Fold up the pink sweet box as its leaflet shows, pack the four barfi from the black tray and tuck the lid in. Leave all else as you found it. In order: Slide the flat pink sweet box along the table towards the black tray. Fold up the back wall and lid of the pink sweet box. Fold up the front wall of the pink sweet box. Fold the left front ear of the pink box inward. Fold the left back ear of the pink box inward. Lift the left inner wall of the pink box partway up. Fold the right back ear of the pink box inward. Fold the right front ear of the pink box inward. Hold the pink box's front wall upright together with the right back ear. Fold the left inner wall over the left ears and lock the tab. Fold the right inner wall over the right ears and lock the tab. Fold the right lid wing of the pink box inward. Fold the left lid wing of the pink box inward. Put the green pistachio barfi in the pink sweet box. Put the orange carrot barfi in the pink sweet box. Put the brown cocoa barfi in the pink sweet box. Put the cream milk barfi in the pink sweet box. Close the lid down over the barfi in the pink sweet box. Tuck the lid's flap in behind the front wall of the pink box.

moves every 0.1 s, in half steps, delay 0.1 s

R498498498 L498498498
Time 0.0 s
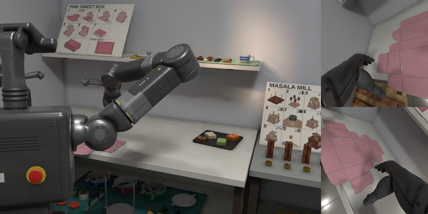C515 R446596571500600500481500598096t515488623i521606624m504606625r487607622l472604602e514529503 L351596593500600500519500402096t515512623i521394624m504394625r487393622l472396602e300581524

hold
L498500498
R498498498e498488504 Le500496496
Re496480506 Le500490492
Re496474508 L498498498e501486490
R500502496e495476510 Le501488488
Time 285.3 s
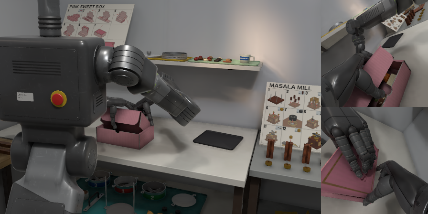C515 R478613610497597475419512557068t516488623i515598626m506544574r490540566l479539560e520576537 L461605591535592518419539457096t515509622i521393623m504394625r488393622l472396602e345569577

hold
Li500496498
Ri502497501
Rt499514503i502496501 Lt498499500
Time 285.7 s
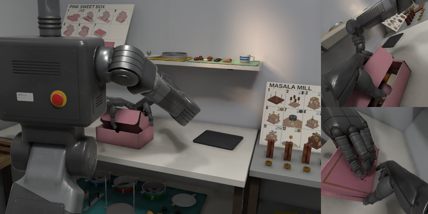C515 R478613609497597475419512557067t516489623i515599625m506544574r490540566l479539560e520576537 L461605591535592518419539457096t515509622i521392623m504394625r488393622l472396602e345569577

Ri502495501
Rt498514503
Ri502494502
Rt498514503i502494502
Ri502493502
Li501497498
hold
Ri502494501
Rt498514503i502495501
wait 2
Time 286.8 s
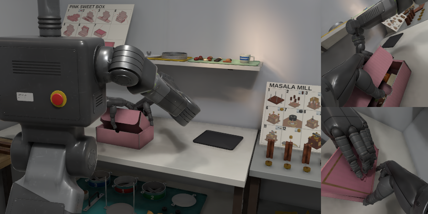C515 R478613610497597475419512557068t516488623i515597626m506544574r490540566l479539560e520576537 L461605591535592518419539457096t515509622i521392623m504394625r488393622l472396602e345569577

hold
Rt497513503
Rt497512503
Rt497511502 Lt499499500
hold
Rt497511502
Rt497510502
Rt497509502
Rt497508501
Rt496507501
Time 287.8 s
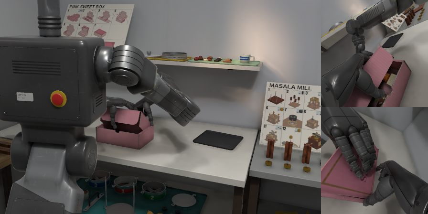C515 R478613610497597475419512558068t515487622i515597626m506544574r490540566l479539560e520577537 L461605591535592518419539457096t515508622i521392623m504394625r488393622l472396602e345569577

Rt496506501i502496501
hold
hold
Li500497498
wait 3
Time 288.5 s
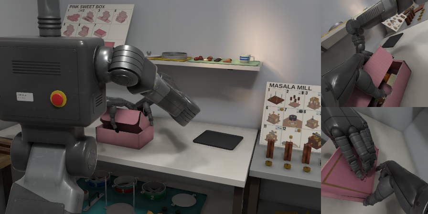C515 R478613609497597475419512557068t515487622i515597626m506544574r490540566l479539560e520577537 L461605591535592518419539457096t515508622i521392623m504394625r488393622l472396602e345569577

Li500496498
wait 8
Ri502496501
hold
Li501496498
hold
L502500500498504502500
L506502504496508508500i501497498
L508504506493510514500
L508504504493508516500
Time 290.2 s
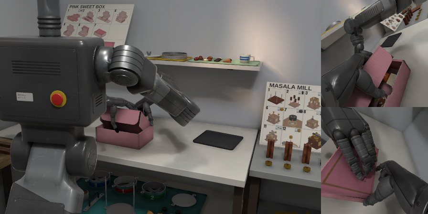C515 R477613609497597475419512557068t515487622i516597626m506544574r490540566l479539560e520577537 L461606592532593516416536459096t516509622i521391623m504394625r488393622l472396602e346567579

L506508498491504518500
L504510496491502520500
L504512492491502522500i501501500
L502514492491502524500i502502500
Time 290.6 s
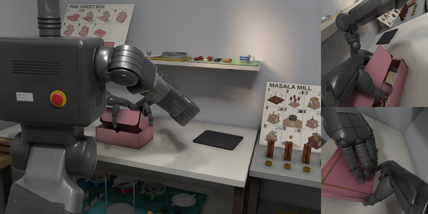C515 R477613609497597475419512557068t515487622i516597626m506544574r490540566l479539560e520577537 L462607592522597510412525459096t516509622i520388621m504393625r488393622l472396602e351561583

L501518490489502523500i502504501e535466516
L499518488489502523500i503504501
L499514490489502523500i502503501m501501501
Ri501497501 L497518488489502525500t496498500i502503501
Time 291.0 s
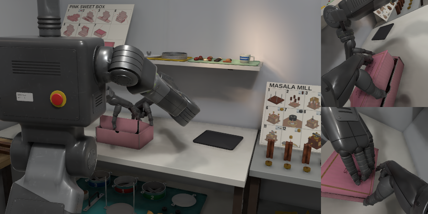C515 R477613609497597475419512557068t515488622i516597626m506544574r490540566l479539560e520577537 L462608591510599504410511458096t517510622i521390622m503392625r488393622l472396602e356555585

L497522490489502525500i502503501
L496520494491502522500
Rt497505500 L496518496493504516500t494497500m503505502
Ri501498500 Lm503506502
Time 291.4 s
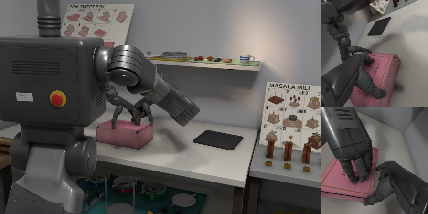C515 R477613609497597475419512557067t515488623i516597626m506544574r490540566l479539560e520577537 L461610589499600500410499457096t517510622i523395624m503389624r488393622l472396602e361552586

Lt499501501i499497499m503507502
Rt497504501i501499500 Lt502504501i499497499m502507502
L496508494i499497499m502507502
Lm502508502
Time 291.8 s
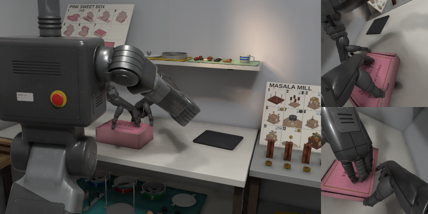C515 R478614609497597475419512557068t516488622i516597626m506544574r490540566l479539560e520577537 L461611590497600499409497458096t514511623i522395624m504391625r488393622l472396602e362551587

Rt496505501
Lm502509502
Ri501498501
Lm502509502
Lm501509502
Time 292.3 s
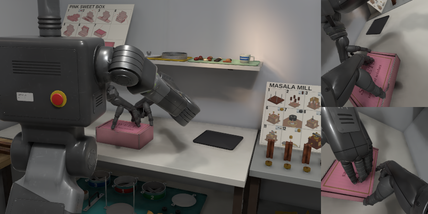C515 R478613609497597475419512557067t515488623i516597626m506544574r490540566l479539560e520576537 L461611590497600500409497458096t515512623i522394624m505393625r488393622l472396602e362551587

Ri500498500
Ri500499500
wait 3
Ri501499500 Lm500507501
Ri501500500
hold
hold
Lm500506501
Ri501499500
hold
hold
Ri500498500
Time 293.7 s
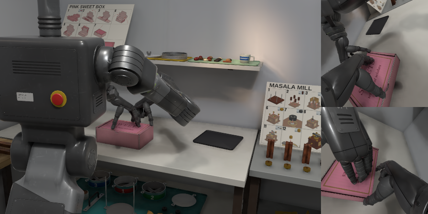C515 R478613609497597475419512557067t515489623i516597625m506544574r490540566l479539560e520576537 L461611589497600499409497459096t515512623i522394624m504394625r488393622l472396602e362551587

Ri500498501
Ri500497501 Lm501506502
Rt496504500
hold
hold
Rt496505501
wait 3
Rt496504500i501498500
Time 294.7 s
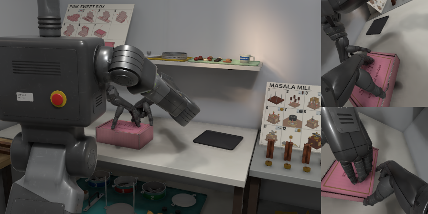C515 R477613609497597475419512557066t515488623i515596626m506544574r490540566l479539560e520577537 L461611589497600500409497458096t515512623i522394624m504394625r488393622l472396602e362551587

Rt496504500
hold
R504500498i501499501 L494494496m500505501
R510488503i501498501 L494472496
R516482507500506506500 L492454498
R516480509496514508500i500504499 L488450497m500497499
